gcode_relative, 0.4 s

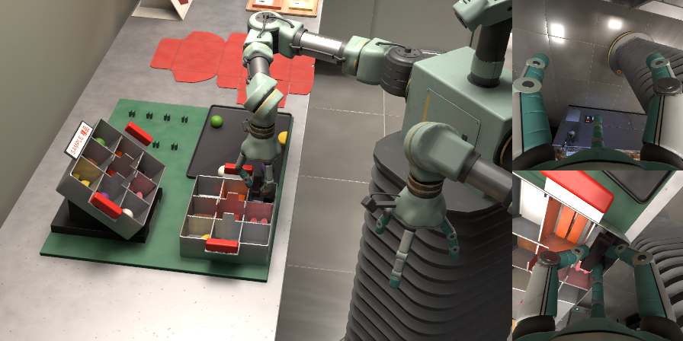R 382 -304 100, 0 1 -100, -78 63 1, 27, tips 0 -23 147, 18 11 146, -18 11 146. L 418 234 310, 0 0 -100, 0 -100 0, 142, tips 0 82 147, 71 -41 147, -71 -41 147. Base. Camera 1261 944 1259, -46 -66 -59, -84 54 4

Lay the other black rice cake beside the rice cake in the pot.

T1 G91 G1 X0.3 Y0.5 Z-0.9 A-0.1 B0.4 C0.1 S11.9
